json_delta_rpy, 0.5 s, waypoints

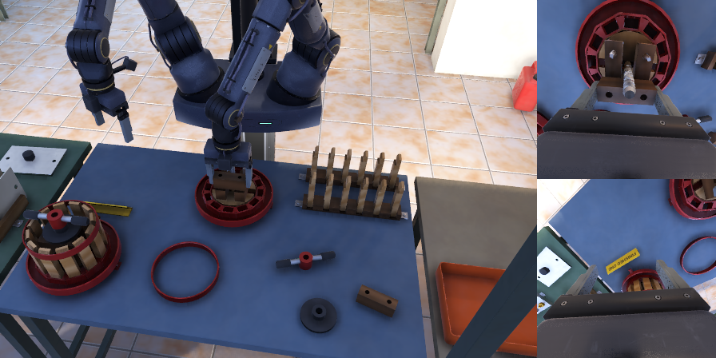R 393 -310 247, -1 0 -100, 56 83 0, 100. L 428 -20 114, 0 0 -100, 10 100 0, 87. Base. Camera 1242 119 931, -71 -3 -70, -5 100 0

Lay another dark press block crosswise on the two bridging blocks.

{"right": {"position": {"x": -0.2, "y": 0.1, "z": 0.1}}, "left": {"position": {"x": 0.5, "y": 0.3, "z": -4.7}, "grip": 0.91}, "base": {"forward": 0.0, "left": 0.1, "turn_left": 0.0}}
